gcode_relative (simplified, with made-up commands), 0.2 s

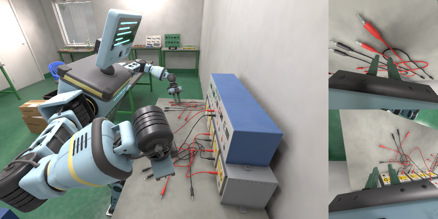R 475 -429 1066, 3 34 -94, -38 88 30, 28. L 468 447 833, 29 -43 -85, 83 55 0, 24. Base. Camera 529 -728 1444, -13 85 -51, 99 14 -3

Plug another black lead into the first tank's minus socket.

T2 G91 G1 X-1.1 Y-0.1 Z-14.2 A-0.1 B0.0 C1.4 S24.0
